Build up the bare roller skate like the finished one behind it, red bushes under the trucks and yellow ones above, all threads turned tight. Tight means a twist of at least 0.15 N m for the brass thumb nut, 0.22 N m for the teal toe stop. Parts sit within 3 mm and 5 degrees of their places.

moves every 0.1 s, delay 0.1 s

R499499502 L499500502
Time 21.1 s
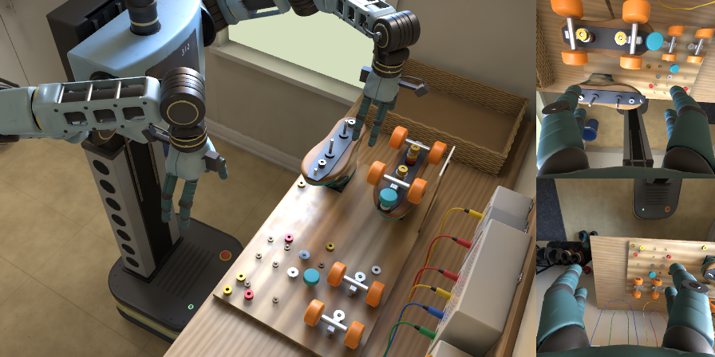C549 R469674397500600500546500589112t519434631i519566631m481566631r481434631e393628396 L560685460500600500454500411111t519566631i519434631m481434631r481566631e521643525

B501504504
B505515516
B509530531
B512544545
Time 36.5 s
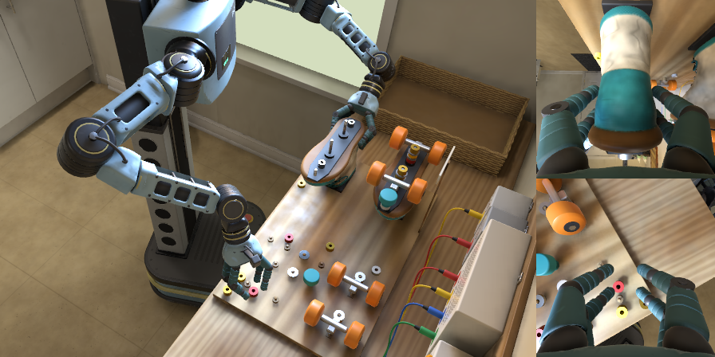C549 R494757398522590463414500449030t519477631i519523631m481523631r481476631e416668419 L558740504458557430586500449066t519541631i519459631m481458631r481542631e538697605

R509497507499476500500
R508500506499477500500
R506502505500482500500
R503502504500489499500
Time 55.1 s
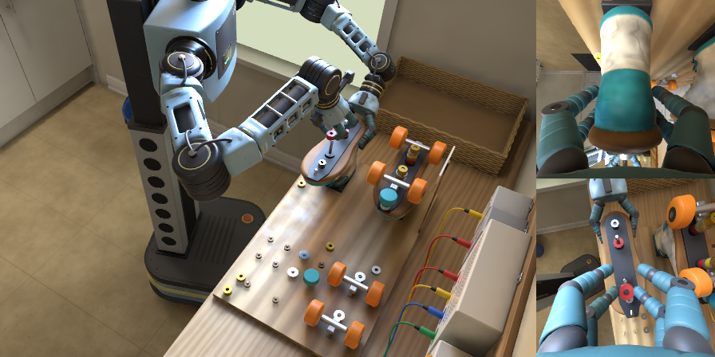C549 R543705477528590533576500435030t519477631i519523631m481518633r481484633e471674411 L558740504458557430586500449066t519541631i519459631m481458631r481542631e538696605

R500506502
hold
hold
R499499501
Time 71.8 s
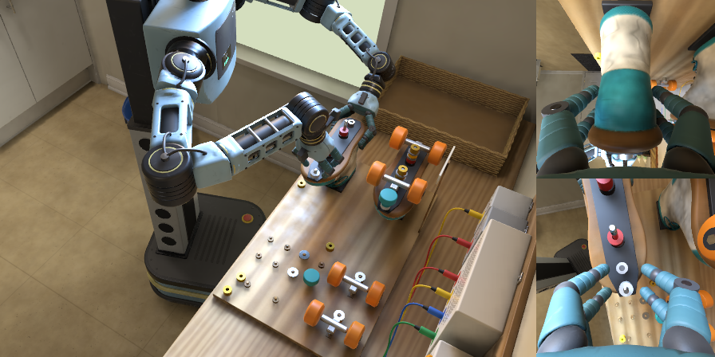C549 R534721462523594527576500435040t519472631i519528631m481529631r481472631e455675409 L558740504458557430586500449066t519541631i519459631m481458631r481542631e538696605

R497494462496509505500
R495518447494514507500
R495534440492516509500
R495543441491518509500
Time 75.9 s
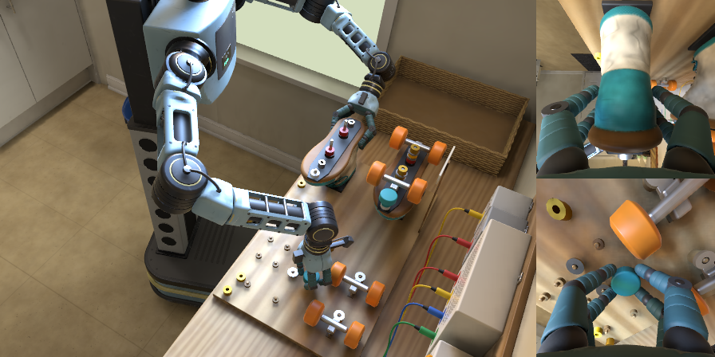C549 R530766410500600500533500405022t519481631i519520631m481519631r481480631e459682409 L558740504458557430586500449066t519541631i519459631m481458631r481542631e538696605

Rm500499500r500505500
Rt500505498i500493498m500494498r500505498
Rt500512496i500484494m500485494r500513495
Rt500514495i500480492m500480492r500517493
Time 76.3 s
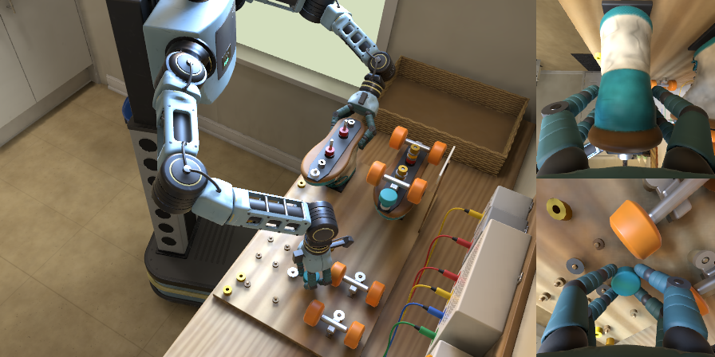C549 R530766410500600500533500405020t519483631i519518631m481518631r481483631e458682409 L558740504458557430586500449066t519541631i519459631m481458631r481542631e538696605

hold
Rm500483493
Rr500516493
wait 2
R499495501
R499489501
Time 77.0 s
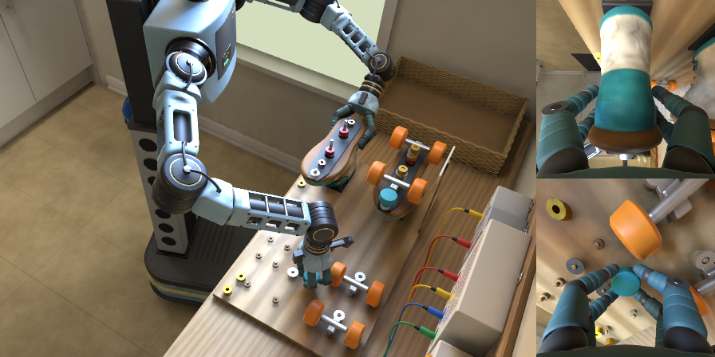C549 R530766410500600500533500405017t519484631i519517631m481516631r481484630e459682409 L558740504458557430586500449066t519541631i519459631m481458631r481542631e538696605

R499476503500496500500
R500463506500492500500
R500451516500482500500
R500446525500472500500t499513495i500480491m500481491r500518492
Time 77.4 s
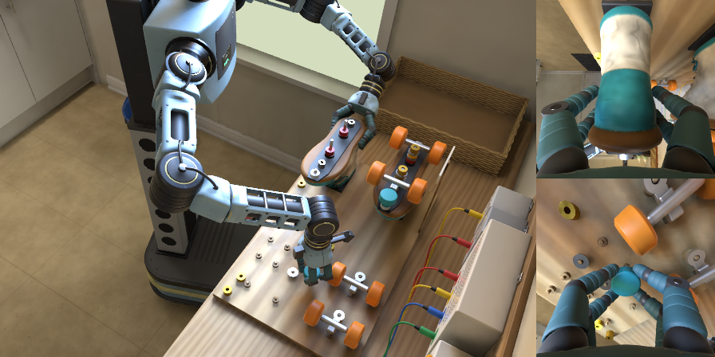C549 R530760410500600500536500407017t519484631i519517631m481516631r481484630e457680409 L558740504458557430586500449066t519541631i519459631m481458631r481542631e538696605

R500445534500463500500t499515494i500477490m500478490r500521491
R501448539500458501500t499516493i500475488m500476488r500523489
R501452542500455501500
R501455544500454501500
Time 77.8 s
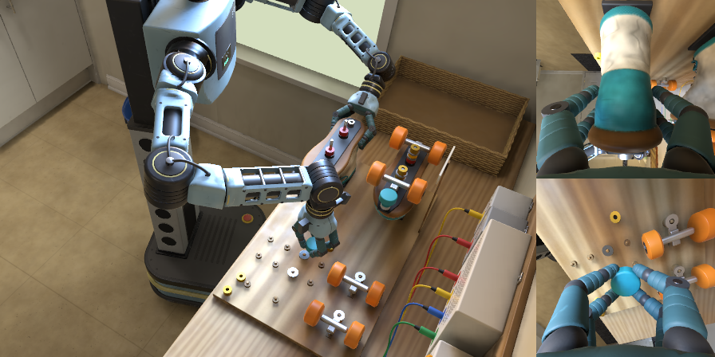C549 R530744418501600500563499422016t519485631i519517631m481516631r481484630e454676409 L558740504458557430586500449066t519541631i519459631m481458631r481542631e538696605

R501458545500453500500
R500459546500453500500
R500460548500454501500e524495502
R501461550500455501500
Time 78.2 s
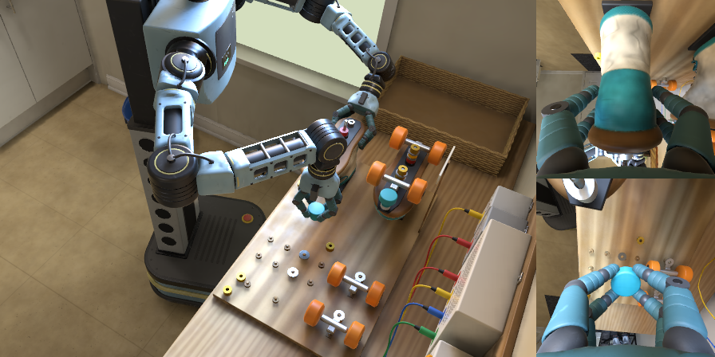C549 R531728434501600500596499472016t519485630i519517631m481516630r481485630e458675409 L558740504458557430586500449066t519541631i519459631m481458631r481542631e538696605

R501463553501459501500
R501468552501465501500
R500481543501474500500
R500494531500483500500
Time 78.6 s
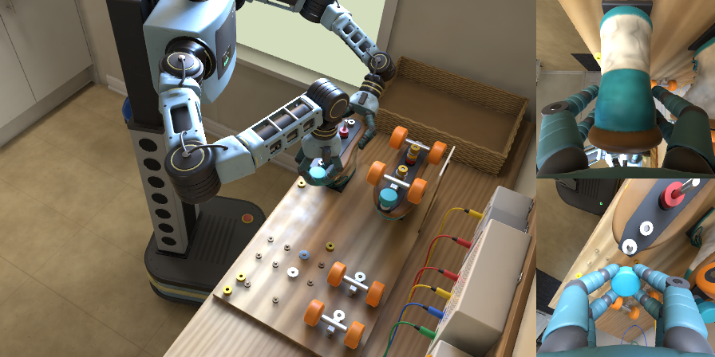C549 R531717449501600500599499515016t519485630i519517631m481516630r481485630e467674410 L558740504458557430586500449066t519541631i519459631m481458631r481542631e538696605

R500503518
R499505509
R499504503
R499502501501500500500
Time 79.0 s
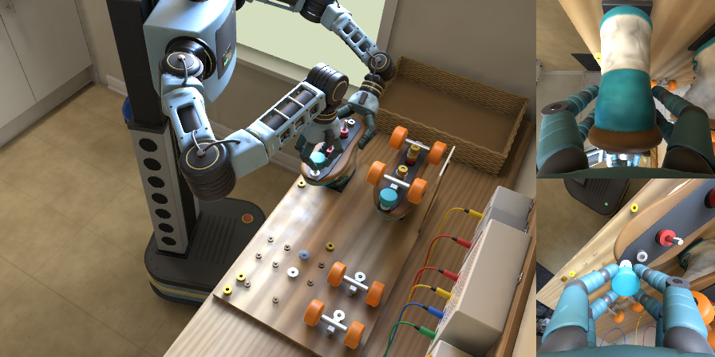C549 R531715459500600500594500534016t519485630i519517631m481516630r481485630e473674412 L558740504458557430586500449066t519541631i519459631m481458631r481542631e538696605

hold
hold
hold
hold
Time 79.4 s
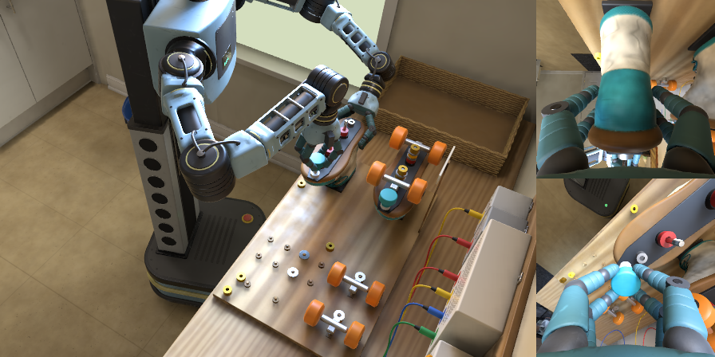C549 R531715459500600501594500534016t519485630i519517631m481516630r481485630e472675412 L558740504458557430586500449066t519541631i519459631m481458631r481542631e538696605

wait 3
R499501501
R499503501
R499504501
R499505501
R499504501
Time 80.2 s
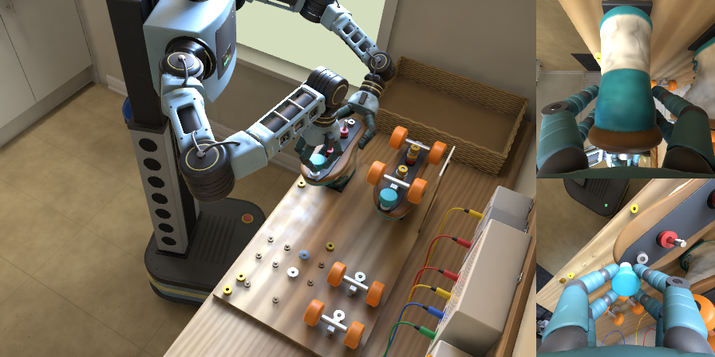C549 R531716459500600501594500534016t519485630i519517631m481516630r481485630e472675412 L558740504458557430586500449066t519541631i519459631m481458631r481542631e538696605

R499504501
hold
hold
hold
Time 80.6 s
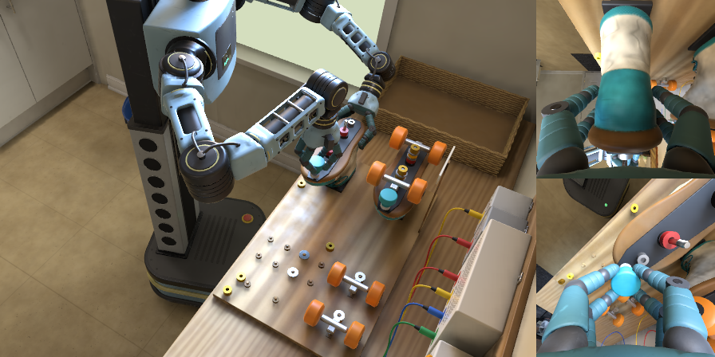C549 R531718459500600501594500534016t519485630i519517631m481516630r481485630e472675412 L558740504458557430586500449066t519541631i519459631m481458631r481542631e538696605

hold
R499500501
R499501501500504500500
R499501501500524500500
R499500501500547500500
R499499501500565500500
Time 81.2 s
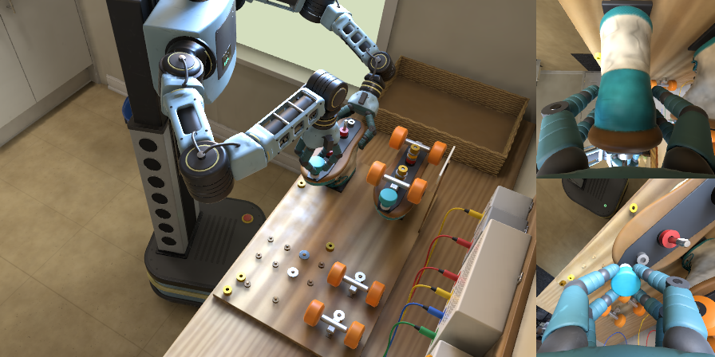C549 R531718459500600501596500528016t519485630i519517631m481516630r481485630e472675412 L558740504458557430586500449066t519541631i519459631m481458631r481542631e538696605

R500499501500572500500
R500499501500574500500e503498501
R500499501500574500500
R499499501500574500500
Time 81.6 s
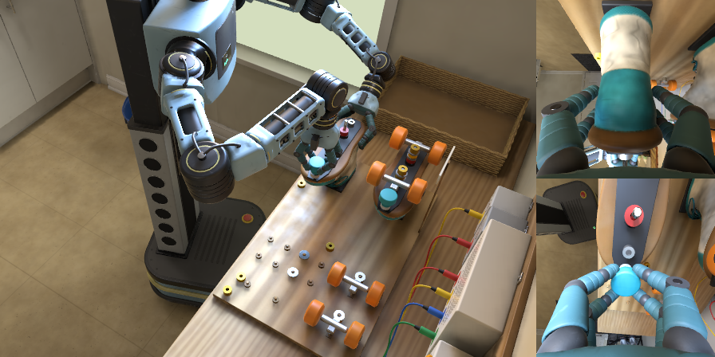C549 R531718459500600500592500461016t519485630i519516630m481515630r481485630e472676412 L558740504458557430586500449066t519541631i519459631m481458631r481542631e538696605

R499499501500574500500
R499499501500574500500
R499499501500574500500
R500499501500574500500e503497501
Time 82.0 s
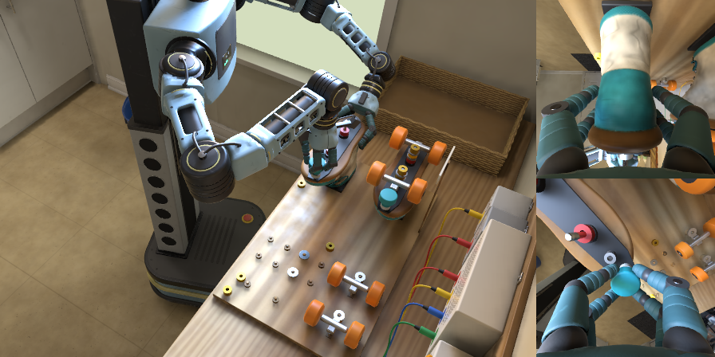C549 R532718459500600500520500402016t519485630i519516630m481515630r481485630e472676412 L558740504458557430586500449066t519541631i519459631m481458631r481542631e538696605

R500499501500574500500
R500499501500574500500t499515494i501475488m501477489r501523489
R499499501500574500500i501475488m501476489r501523489
R499499500500574500500i501475488m501476489r501523489
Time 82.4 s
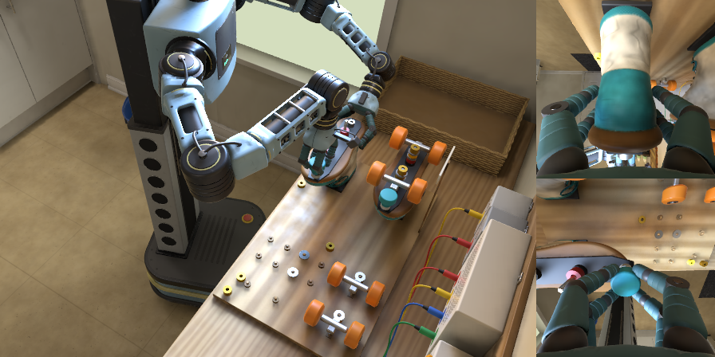C549 R532718459500600500438500421016t519485630i519516630m481516630r481485630e472675412 L558740504458557430586500449066t519541631i519459631m481458631r481542631e538696605

R499499500500574500500i501475488m501476489r501523489
R499499500500575500500i501475488m501477488r501523488
R498499500500575500500i501475488m501477488r501523488
R498499500500574500500i501475488m501477488r501523488e500499500
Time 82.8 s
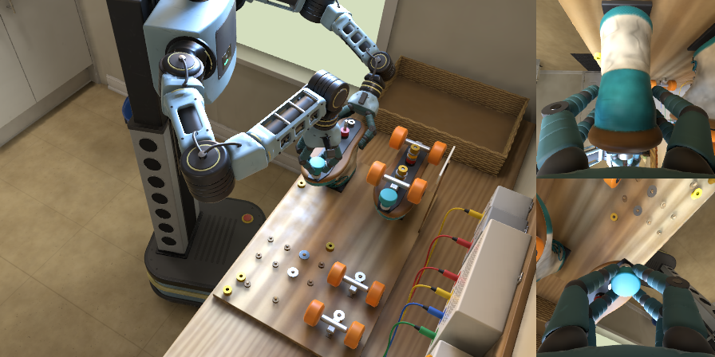C549 R532719459500600500400500496016t519485630i519516630m481515630r481485630e472675412 L558740504458557430586500449066t519541631i519459631m481458631r481542631e538696605

R498499501500574500500i501475488m501477489r501523489
R499499501500574500500i501475488m501477489r501523489
R499499501500574500500i501475488m501477489r501523489
R499499501500574500500i501475488m501477489r501523489e501499500
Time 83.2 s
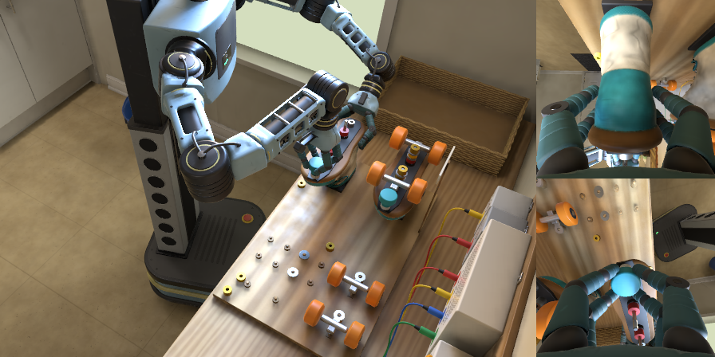C549 R532719459500600500432500574016t519485630i519516630m481515630r481485630e472675412 L558740504458557430586500449066t519541631i519459631m481458631r481542631e538696605

R498499501500574500500i501475488m501477489r501523489
R498499501500574500500i501475488m501477489r501523489
R498499501500570500500i501475488m501477488r501523488
R499499501500551500500i501475488m501477488r501523488
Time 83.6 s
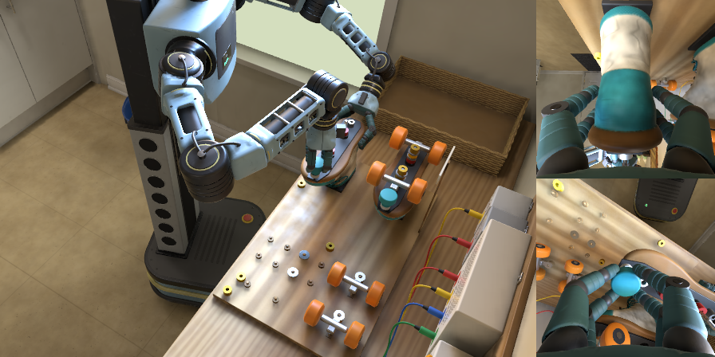C549 R531719459500600500512500599016t519485630i519516630m481515630r481485630e472675412 L558740504458557430586500449066t519541631i519459631m481458631r481542631e538696605

Ri501475488m501477489r501523489
Ri501475488m501477489r501523489
Ri501475488m501477489r501523489
Ri501475488m501477489r501523489
